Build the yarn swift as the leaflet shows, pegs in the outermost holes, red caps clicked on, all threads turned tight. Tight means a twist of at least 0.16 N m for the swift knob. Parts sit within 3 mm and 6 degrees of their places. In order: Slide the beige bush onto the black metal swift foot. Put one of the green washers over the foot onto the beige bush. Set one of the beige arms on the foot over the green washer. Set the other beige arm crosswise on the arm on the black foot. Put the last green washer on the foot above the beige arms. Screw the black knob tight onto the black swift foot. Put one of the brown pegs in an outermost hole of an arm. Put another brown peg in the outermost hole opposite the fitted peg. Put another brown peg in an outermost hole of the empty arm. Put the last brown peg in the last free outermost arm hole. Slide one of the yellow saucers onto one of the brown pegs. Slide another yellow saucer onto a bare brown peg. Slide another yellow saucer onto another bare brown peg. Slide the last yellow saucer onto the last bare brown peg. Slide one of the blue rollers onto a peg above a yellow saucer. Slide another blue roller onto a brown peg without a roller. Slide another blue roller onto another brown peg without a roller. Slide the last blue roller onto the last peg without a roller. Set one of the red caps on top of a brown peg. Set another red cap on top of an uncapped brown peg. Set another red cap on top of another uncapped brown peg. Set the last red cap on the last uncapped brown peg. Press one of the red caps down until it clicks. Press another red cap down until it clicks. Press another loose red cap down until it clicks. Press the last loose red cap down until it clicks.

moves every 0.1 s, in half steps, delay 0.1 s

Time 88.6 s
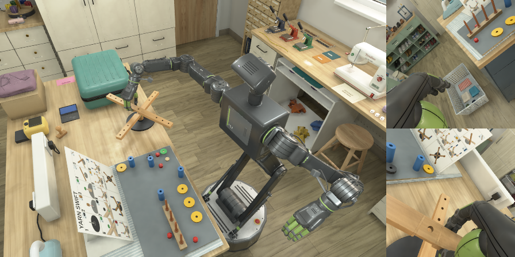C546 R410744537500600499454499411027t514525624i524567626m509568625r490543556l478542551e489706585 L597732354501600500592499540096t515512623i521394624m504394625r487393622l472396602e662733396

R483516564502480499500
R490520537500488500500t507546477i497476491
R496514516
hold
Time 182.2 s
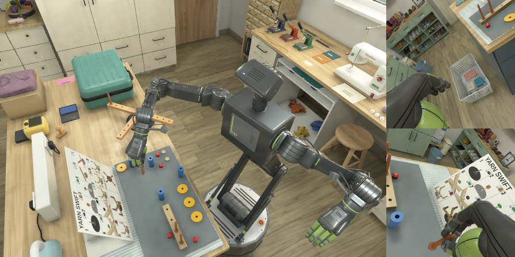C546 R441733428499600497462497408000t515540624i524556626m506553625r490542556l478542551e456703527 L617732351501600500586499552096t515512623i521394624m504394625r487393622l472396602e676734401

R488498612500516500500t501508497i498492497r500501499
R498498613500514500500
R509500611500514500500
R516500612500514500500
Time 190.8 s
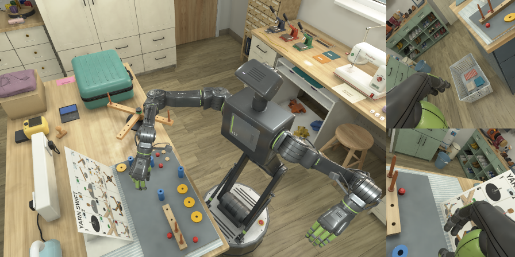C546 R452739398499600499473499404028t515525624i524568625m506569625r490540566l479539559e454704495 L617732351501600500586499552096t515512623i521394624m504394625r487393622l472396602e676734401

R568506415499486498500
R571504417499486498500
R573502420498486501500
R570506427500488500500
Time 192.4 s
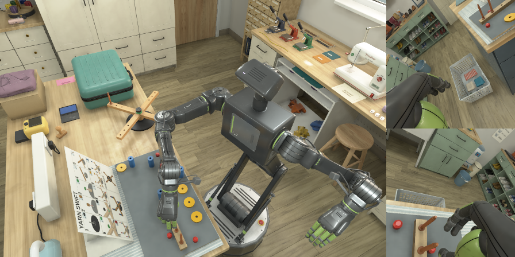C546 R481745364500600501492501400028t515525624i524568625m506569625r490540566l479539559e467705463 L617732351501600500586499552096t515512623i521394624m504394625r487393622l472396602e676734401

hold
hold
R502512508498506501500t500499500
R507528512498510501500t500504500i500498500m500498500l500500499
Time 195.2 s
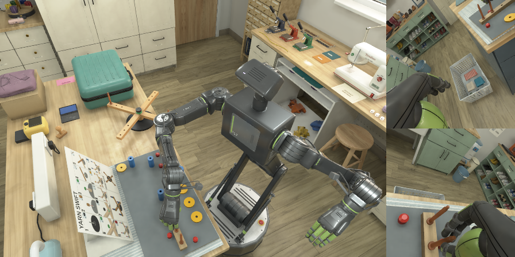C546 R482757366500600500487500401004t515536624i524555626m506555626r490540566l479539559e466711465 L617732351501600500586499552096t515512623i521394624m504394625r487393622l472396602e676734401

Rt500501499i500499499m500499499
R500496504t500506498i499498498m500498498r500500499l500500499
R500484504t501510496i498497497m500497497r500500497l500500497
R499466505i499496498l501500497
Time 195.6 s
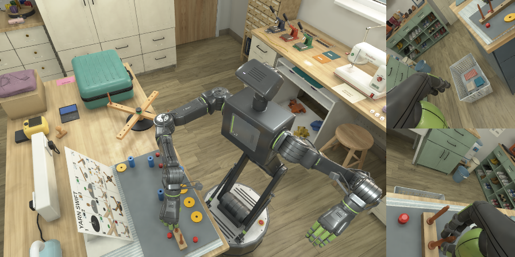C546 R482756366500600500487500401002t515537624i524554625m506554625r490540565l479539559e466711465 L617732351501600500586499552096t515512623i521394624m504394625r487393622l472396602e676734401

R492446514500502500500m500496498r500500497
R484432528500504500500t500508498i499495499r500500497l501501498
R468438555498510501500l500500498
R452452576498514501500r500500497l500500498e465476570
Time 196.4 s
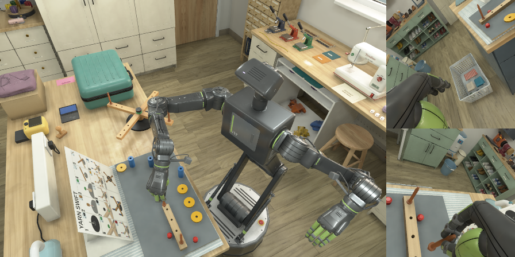C546 R466736391500600498472498404001t515538624i524554626m507554625r490540558l479540553e455701489 L617732351501600500586499552096t515512623i521394624m504394625r487393622l472396602e676734401

R446480589500514500500e486496585
R444488590498514501500r500501499l500501499e491498590
R442496594500514500500
R442500594500516500500
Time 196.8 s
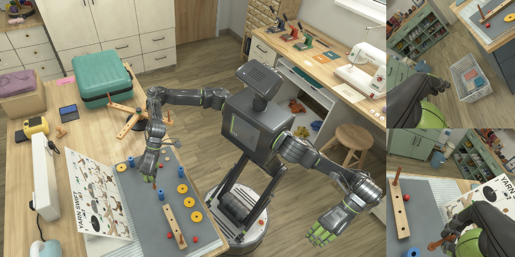C546 R454733410499600497462497408001t515538624i524554626m507554625r490541557l478541551e453701509 L617732351501600500586499552096t515512623i521394624m504394625r487393622l472396602e676734401

R443500591500516500500r500501499
R443498591500514500500
R444498592498514501500
R444500592499516503500
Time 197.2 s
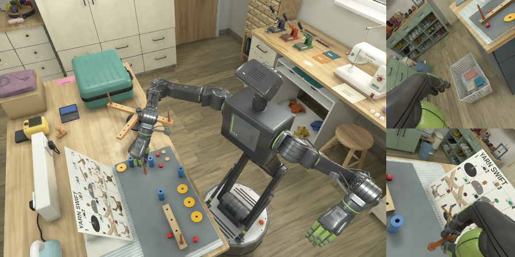C546 R443733427499600497453496412001t515538624i524554626m507554625r490542556l478541551e455703523 L617732351501600500586499552096t515512623i521394624m504394625r487393622l472396602e676734401

R443500591501516502500
R443498591500514500500e528498570
R444498590500514500500
R444498590500516500500
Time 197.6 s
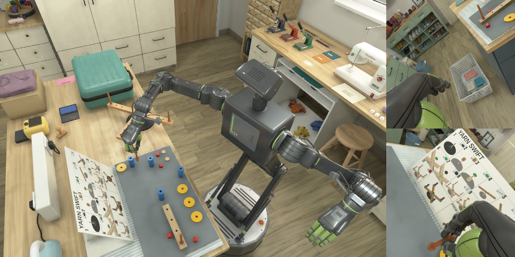C546 R430734447497600496443495418001t515538624i524554626m507554625r490542556l478541551e460704540 L617732351501600500586499552096t515512623i521394624m504394625r487393622l472396602e676734401

R443500591500516500500
R443500591498514501500
R444502590499514503500
R444502590501516502500
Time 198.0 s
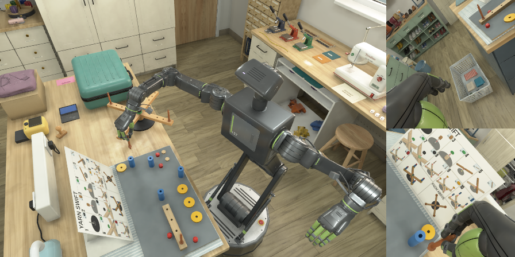C546 R417734467497600495434494425001t515538624i524554626m507554625r490542556l478541551e467705552 L617732351501600500586499552096t515512623i521394624m504394625r487393622l472396602e676734401

R444504590500516500500
R443504588498514501500
R446506581499514503500
R453510573501514502500
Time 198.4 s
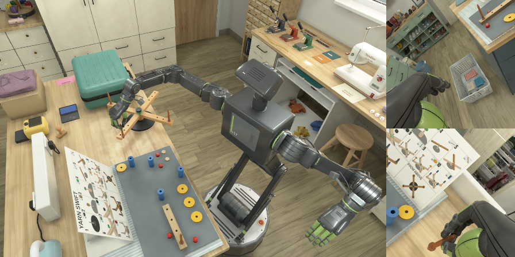C546 R403735488495600495425493434001t515538624i524554626m507554625r490542556l478541551e474706561 L617732351501600500586499552096t515512623i521394624m504394625r487393622l472396602e676734401

R466514556501510502500
R479516534
R490512515500502500500
R498504504
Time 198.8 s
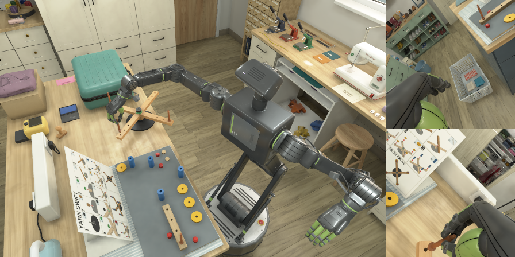C546 R398738497495600495422493438001t515538624i524554626m507554625r490542556l478541551e476706563 L617732351501600500586499552096t515512623i521394624m504394625r487393622l472396602e676734401

hold
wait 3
R501498497
R500498496
R500498496
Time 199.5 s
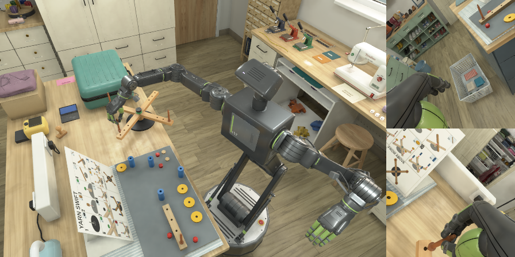C546 R398739497494600496422493438001t515538624i524554626m507554625r490542556l478541551e476706563 L617732351501600500586499552096t515512623i521394624m504394625r487393622l472396602e676734401

hold
hold
R498504497501500495500
R495510496502500492500
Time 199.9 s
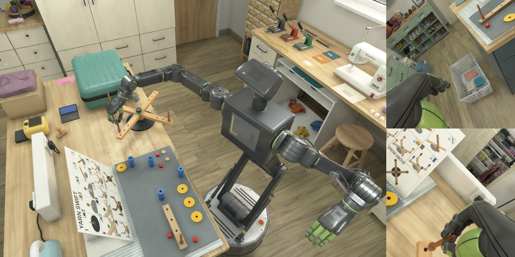C546 R398739497496600496422494438001t515538624i524554626m507554625r490542556l478541551e475706562 L617732351501600500586499552096t515512623i521394624m504394625r487393622l472396602e676734401

R495512496502500492500
R496510498
R497506499501500497500
hold
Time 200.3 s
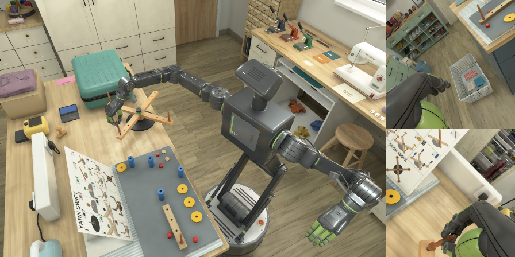C546 R397741496500600497421498438001t515538624i524554626m507554625r490542556l478541551e473707560 L617732351501600500586499552096t515512623i521394624m504394625r487393622l472396602e676734401

R502498499
hold
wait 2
R500500500
R500502500
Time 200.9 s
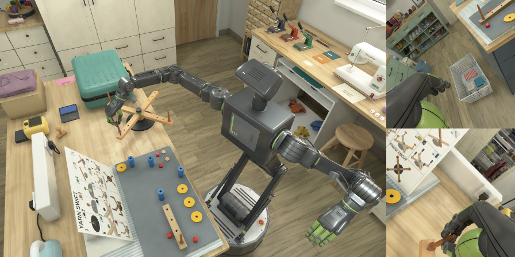C546 R397741496500600497421498438001t515538624i524554626m507554625r490542556l478541551e473707560 L617732351501600500586499552096t515512623i521394624m504394625r487393622l472396602e676734401

R496508500
R493512500
R497512499
R499510498501500502500
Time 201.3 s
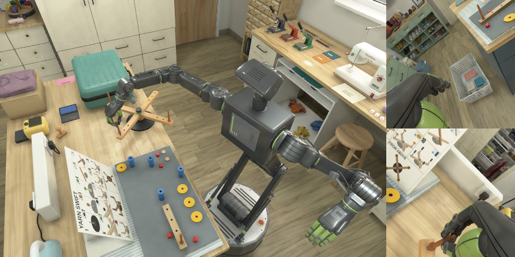C546 R396743496501600497421499438001t515538624i524554626m507554625r490542556l478541551e473707560 L617732351501600500586499552096t515512623i521394624m504394625r487393622l472396602e676734401

hold
hold
hold
R503502501
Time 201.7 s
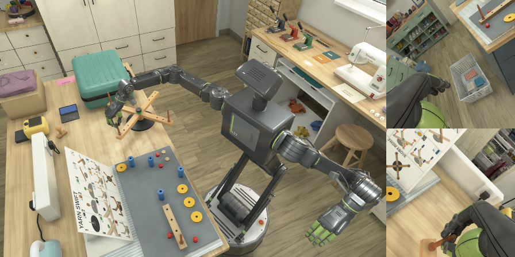C546 R396745496500600497421498438001t515538624i524554626m507554625r490542556l478541551e473707560 L617732351501600500586499552096t515512623i521394624m504394625r487393622l472396602e676734401

R504506500
R504508500
R502508499
hold
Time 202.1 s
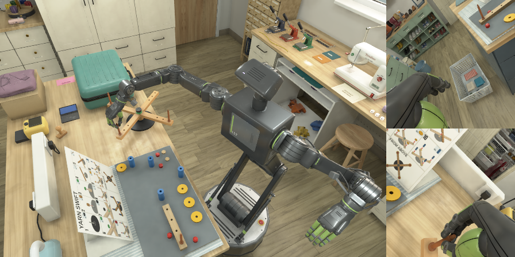C546 R397746496500600497421498438001t515538624i524554626m507554625r490542556l478541551e474707561 L617732351501600500586499552096t515512623i521394624m504394625r487393622l472396602e676734401

hold
hold
R500500500t500506498i499497499m499497499r500501500
Rt500498499i500503499m500504500r500499504l501499502
Rt500490501i501511500m500512501r500498508l501499505
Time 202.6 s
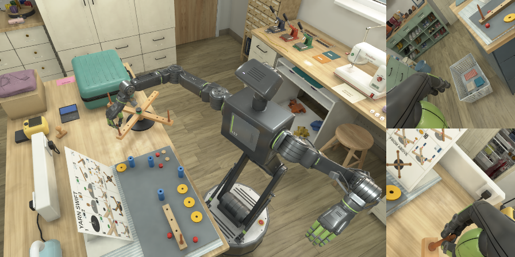C546 R397747496500600497421498438001t515538624i524554626m506554625r490542556l478541551e474707561 L617732351501600500586499552096t515512623i521394624m504394625r487393622l472396602e676734401

R502496499t500488501i501513500m500514501l501498507
R502484496t500490501i499511500m500511500
R505470490500498500500i499505500m500505500r500500502l500499504
R520464467500494500500r500500502l500500502
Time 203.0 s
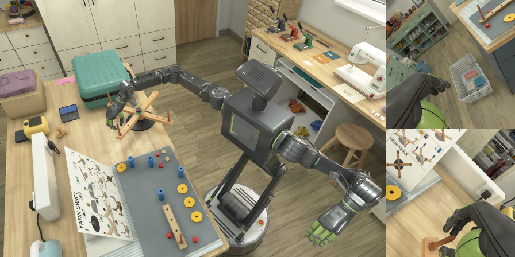C546 R397745496500600497421498438025t515527625i524567625m506567626r490540564l479539558e474707561 L617732351501600500586499552096t515512623i521394624m504394625r487393622l472396602e676734401

R535468442500490500500
R548482422500486500500
R556494410500484500500e482496478
R557500405502482499500e478492471 Le502496503
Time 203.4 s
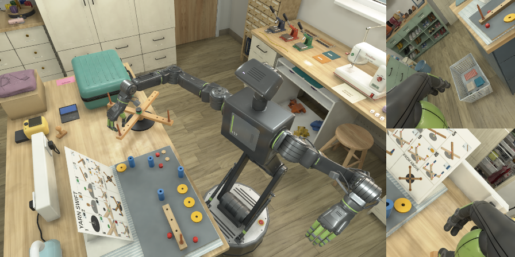C546 R404739485500600497426498433028t515525625i524569625m506569626r490540566l479539560e471707558 L617732351501600500586499552096t515512623i521394624m504394625r487393622l472396602e676734401

R557500405500482500500
R557500405500484500500
R558500406500484500500
R560500405500482500500
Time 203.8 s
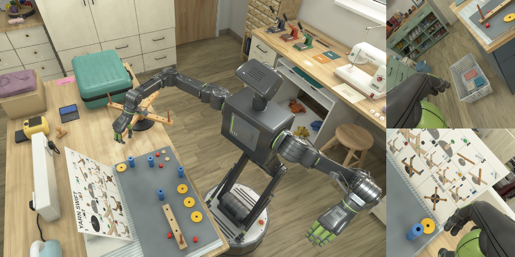C546 R418740462500600498436499423028t515525625i524569625m506569626r490540566l479539560e464706548 L617732351501600500586499552096t515512623i521394624m504394625r487393622l472396602e676733401

R559500404500482500500
R557502405499482498500
R558502406499484498500e474492434
R558500406500484500500
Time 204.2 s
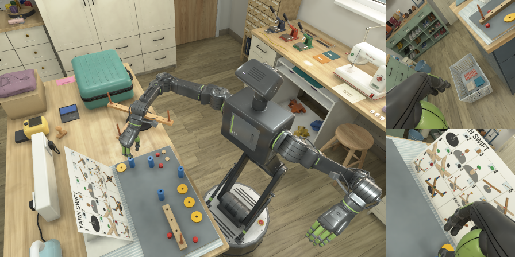C546 R430740443500600498446499416028t515525625i524569625m506569626r490540566l479539560e459706538 L617732351501600500586499552096t515512623i521394624m504394625r487393622l472396602e676733401

R558498406500482500500
R559500408500482500500
R557500409500484500500
R556500408500484500500e491496412
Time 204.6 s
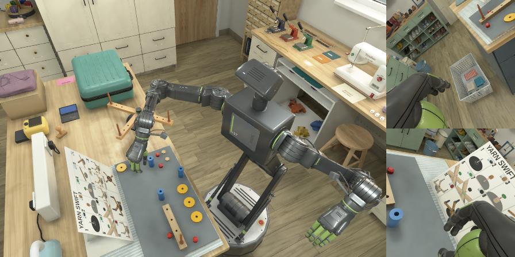C546 R444740420501600499459500409028t515525625i524569625m506569626r490540566l479539560e454705516 L617732351501600500586499552096t515512623i521394624m504394625r487393622l472396602e676733401

R558500406498482501500e497492413
R559500408498482501500
R557500409500484500500
R559500408500484500500
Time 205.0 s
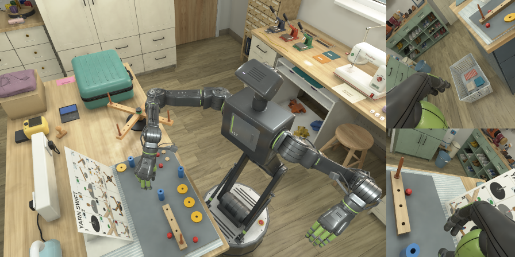C546 R457741399500600500471500404028t515525625i524569625m506569626r490540566l479539560e454704496 L617732351501600500586499552096t515512623i521394624m504394625r487393622l472396602e676733401

R559500408498482501500
R557500409498482501500e528494411
R557498412499484498500
R558498411500484500500
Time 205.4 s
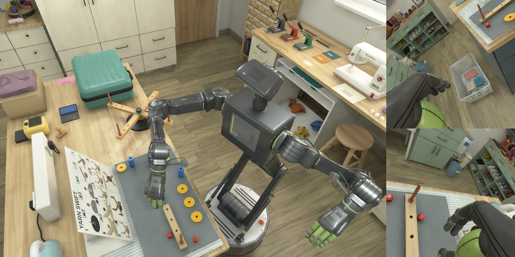C546 R468741381500600500483500402028t515525625i524569625m506569626r490540566l479539560e458704480 L617732350501600500586499552096t515512623i521394624m504394625r487393622l472396602e676734401

R558498411498484501500
R556502415498484501500
R549504423498486501500
R537512445498490501500
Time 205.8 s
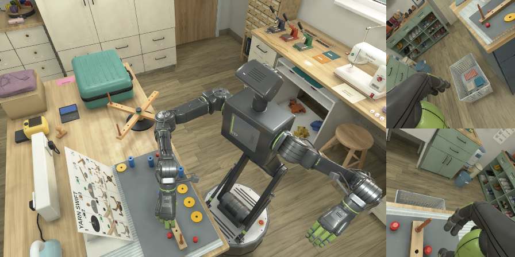C546 R481742361500600501495501400028t515525625i524569625m506569626r490540566l479539560e469704460 L617732350501600500586499552096t515512623i521394624m504394625r487393622l472396602e676734401

R524516467497492499500
R511510487
hold
hold
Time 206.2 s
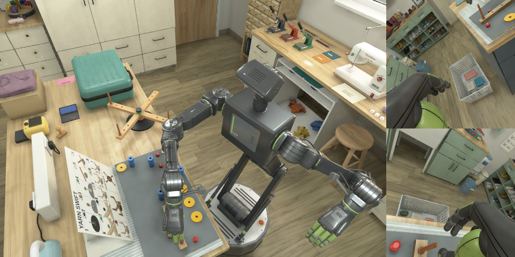C546 R487744351500600500501500400028t515525625i524569625m506569626r490540566l479539560e476706451 L617732350501600500586499552096t515512623i521394624m504394625r487393622l472396602e676734401

hold
hold
hold
R500498504
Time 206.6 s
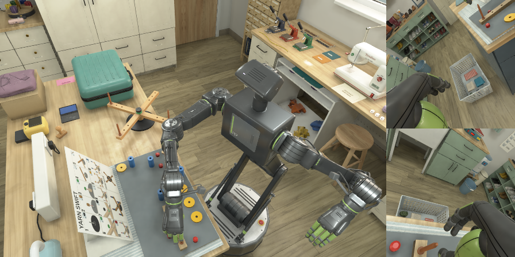C546 R487744352500600500501500400028t515525625i524569625m506569626r490540566l479539560e476706451 L617732351501600500586499552096t515512623i521394624m504394625r487393622l472396602e676734401

Re500492500
R499498505
hold
hold
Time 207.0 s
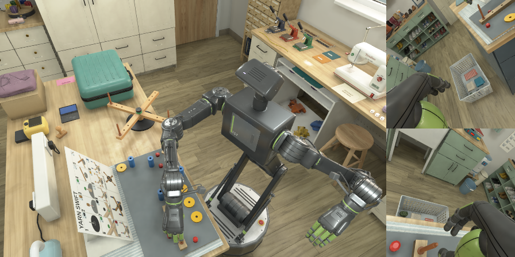C546 R487744352500600500501500400028t515525625i524569625m506569626r490540566l479539560e476705452 L617732351501600500586499552096t515512623i521394624m504394625r487393622l472396602e676733401

hold
R505510509500498500500t500504499i500499499m500498499
R510526513500496500500t500508498i500496499m500496498r500500498l500500498
R506540510t500502500i500499500m500499500r499500500l500500499
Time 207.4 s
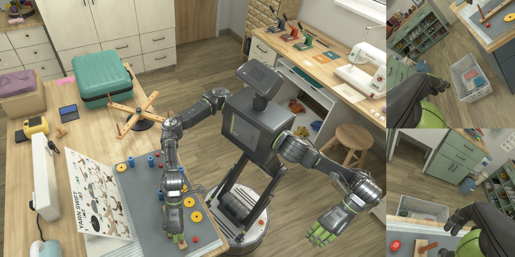C546 R487746352500600500502500400027t515526624i524568625m506568625r490540566l479539560e476706452 L617732351501600500586499552096t515512623i521394624m504394625r487393622l472396602e676733401

R501542506t500504499i500498500m500498500r500500499l500500499
R500536504t500506499i499497500m500497500r500500497l500500498
R501524502t500498501i500499501m500499501r500500501l500500501
R501510502t500499500i500500501m500499500l500500501
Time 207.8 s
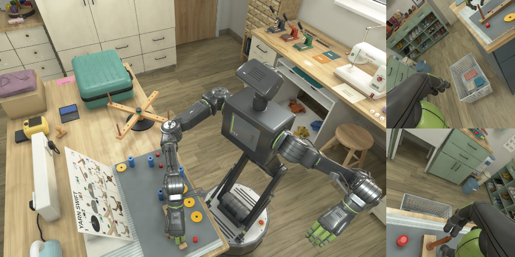C546 R488754353500600500503500400018t515532623i523565625m506565625r490540564l479539558e475711453 L617732351501600500586499552096t515512623i521394624m504394625r487393622l472396602e676733401

Rt500495501m500501500r500500502
Rr500500501
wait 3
R499500503t500504500i500494499m500496500
R499502503
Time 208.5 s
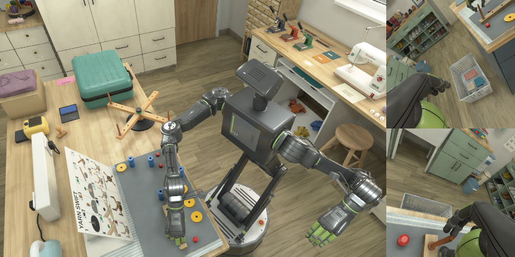C546 R488756353500600500503500400022t515529624i523565626m506565625r490540566l478539559e475712453 L617732351501600500586499552096t515512623i521394624m504394625r487393622l472396602e676733401

Rt500504500i500494500m500496500
Rt500504500i500496500m500496500
Ri500496500m500496500
Rt500503500i500495500m500496500
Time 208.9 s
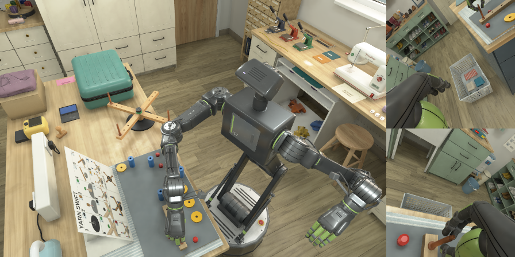C546 R488757353500600500503500400011t515533624i524558625m506560625r490540566l478539559e475712453 L617732351501600500586499552096t515512623i521394624m504394625r487393622l472396602e676733401

Rt500504500i500496500m500496500
Ri500495500m500496500
Rt500499500i500501500m500495500
R499494503t500503499i500498499m500499499
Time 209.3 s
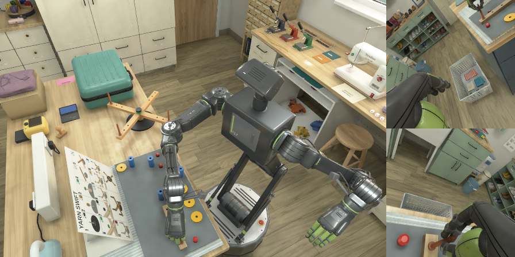C546 R488757353500600500503500400004t515536625i524554626m506556625r490540566l478539559e475712453 L617732351501600500586499552096t515512623i521394624m504394625r487393622l472396602e676733401

R499482503t500508497i499497498m500499498r500500498l501500499
R499466505r500500497l501500497
R494446520500502500500t500507498i499497499m500498499r500500497
R486434539500506500500t501505499m500497499r500500497l501500497e473460528 Le502500499
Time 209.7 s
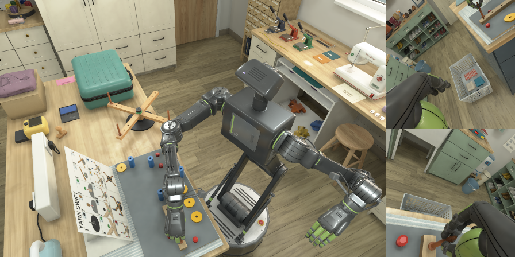C546 R488752354500600500503500400002t515538624i524553625m507556625r490540564l479539557e474709454 L617732350501600500586499552096t515512623i521394624m504394625r487393622l472396602e676733401

R478442567498514501500r500500497
R469462591500518500500m499496498r500500497l500500498
R464470603500520500500t500506498r500500497l500501498
R464474603500522500500t500508498i499496499l500501498
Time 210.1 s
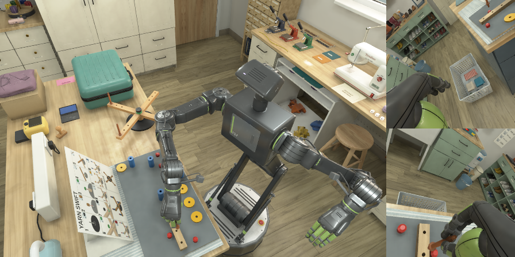C546 R483742366500600499494499400002t516538624i524553625m506556625r490540561l479539555e465704465 L617732351501600501586499552096t515512623i521394624m504394625r487393622l472396602e676733401

R466474602500522500500m500496499r500501498l500501498e462482591
R466474602500520500500r500501498e469480591 Le499504498
R467476604500520500500t501508497i499495498m500495498l500501499e476484592
R467478604502520499500
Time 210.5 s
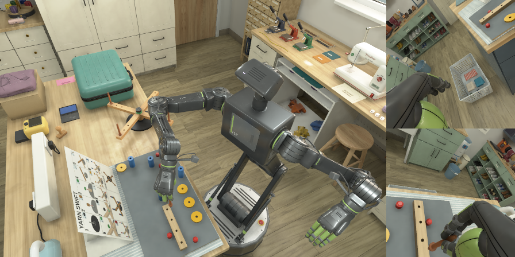C546 R475736391499600498476498403000t515539624i524552625m506556625r490541558l479540552e455700491 L617732351501600500586499552096t515512623i521394624m504394625r487393622l472396602e676734401

R466482607500522500500m500494497r500501499l500501499
R465492608500522500500
R466496607500520500500
R468500606502522499500t500509497m500495498r499501499
